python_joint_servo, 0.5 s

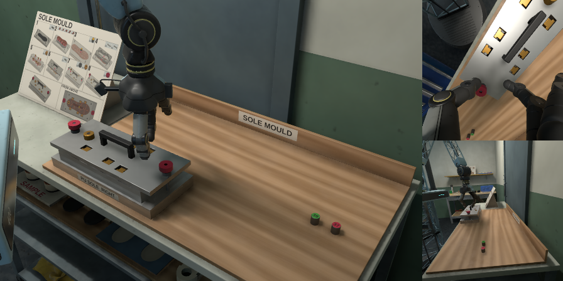R joints -56 25 -29 135 29 26 -65, 443 226 160, -1 1 -100, 38 93 1, 47, tips 0 -36 176, 30 125 157, 0 34 178, -30 125 157. Torso joints 599. Base. Camera 314 -640 729, 26 79 -55, 95 -32 0
arm.servo_j([-0.970, 0.430, -0.501, 2.361, 0.504, 0.449, -1.134])
arm.gripper.move(0.047)
arm.move_thumb(0.000, -0.036, 0.176)
arm.move_index(0.030, 0.125, 0.157)
arm.move_middle(0.000, 0.034, 0.178)
arm.move_ring(-0.030, 0.125, 0.157)
torso.move(0.599)
base.move(0.000, 0.000, 0.000)

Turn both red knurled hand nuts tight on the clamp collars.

arm.servo_j([-0.767, 0.512, -0.402, 2.348, 0.565, 0.371, -1.302])
arm.move_thumb(0.000, -0.037, 0.176)
